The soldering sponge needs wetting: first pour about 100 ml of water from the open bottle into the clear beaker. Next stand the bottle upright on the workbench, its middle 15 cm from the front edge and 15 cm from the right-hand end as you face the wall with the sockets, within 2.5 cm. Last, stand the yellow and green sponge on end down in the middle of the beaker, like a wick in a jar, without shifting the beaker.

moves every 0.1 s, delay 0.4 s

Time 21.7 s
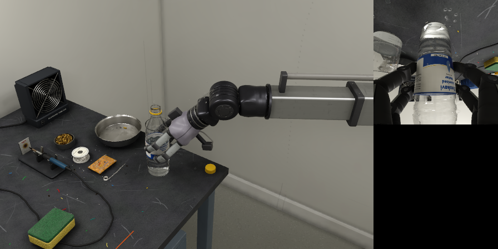C534 R482657454431570519474501403049t519466646i518531646m482527645r482470646e549614441

R500515500e501516500
Re500508500
R501501500
hold
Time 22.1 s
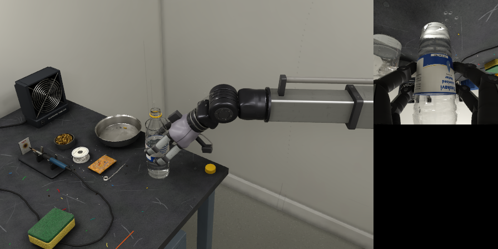C534 R481661454431570519474501403049t519466646i518531646m482527645r482470646e549618441

hold
hold
R500501500t500509498i500487497m500488497r500513497
Rt500499500i500499500m500499500r500501500
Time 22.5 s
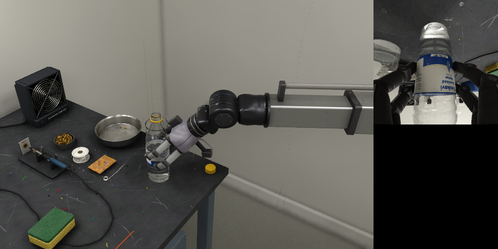C534 R481663454431570519474501403049t519466646i518531646m482527645r482471646e549620441

Ri500501500m500501500r500499500
Rt500499500i500501500m500501500r500499500
Rt500499500i500501500m500501500r500499500
Rt500498500i500501500m500501500r500498500
